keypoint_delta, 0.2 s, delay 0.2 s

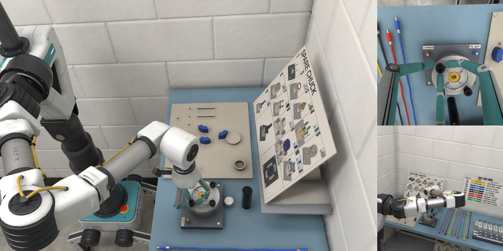R -84 985 522, 0 100 0, 57 0 82, 24, tips 0 -18 200, 16 9 199, -16 10 200. Base. Camera 1073, -7 76 64, 100 9 0

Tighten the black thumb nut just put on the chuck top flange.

R499500500550500494453500505t500500500i501500500m500500500 B500500500
